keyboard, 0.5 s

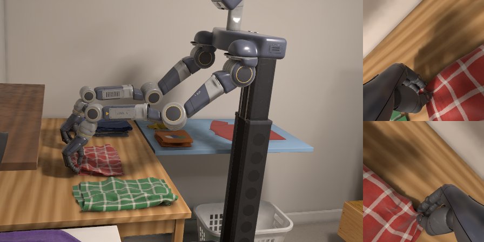R -438 642 1755, 23 97 8, -92 24 -31, 0, tips 17 43 123, 24 54 127, 4 53 125, -13 47 122, -27 49 109. L -355 642 1488, 23 97 6, 94 -24 25, 0, tips 20 -44 123, 22 -57 127, 4 -46 122, -13 -47 122, -28 -49 109. Base. Camera 1493, 2 27 96, 100 -9 0

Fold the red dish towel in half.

R> a3 r3 j1 z52 thumb -4 -53 13 index 0 43 6 middle 0 34 3 ring 0 30 0 little 0 28 0 L> a3 r4 s1 j1 z52 thumb -5 53 14 index 1 -41 6 middle 0 -34 4 ring 0 -30 -1 little 1 -29 0
